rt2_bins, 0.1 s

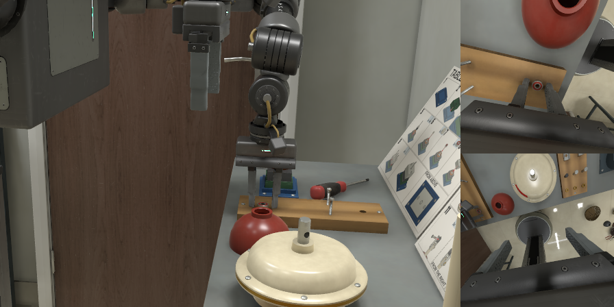R 363 -134 294, 0 0 -100, 0 -100 0, 110. L 439 146 36, 0 0 -100, -100 -4 0, 33. Base. Camera 475 -918 444, -9 95 -29, 99 11 4

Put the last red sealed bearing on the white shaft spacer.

0 128 128 128 128 128 128 0 128 128 128 128 128 128 255 128 128 128
